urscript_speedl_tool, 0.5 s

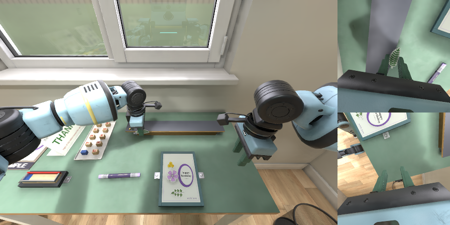R 223 358 216, 0 100 0, 9 0 100, 36. L -125 434 392, -1 100 9, 6 9 -99, 24. Base. Camera 500, 0 64 77, 100 0 0

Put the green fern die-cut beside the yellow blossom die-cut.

speedl(in_tool([0.000, 0.000, 0.000, 0.00, 0.00, 0.00]), a=5) # right
rq_move(172) # right
speedl(in_tool([0.008, 0.014, -0.032, 0.01, 0.00, 0.00]), a=5) # left
rq_move(205) # left
set_base([0.000, 0.000, 0.000])
